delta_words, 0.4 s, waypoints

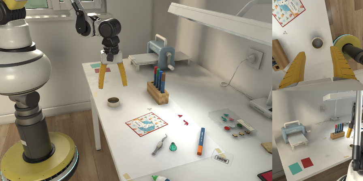R -104 444 889, 0 100 1, -97 0 -24, 88. Camera 1280, 0 46 89, 100 0 0

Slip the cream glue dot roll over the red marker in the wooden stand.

R right 2 down 46 near 18 ccw 5 close 1
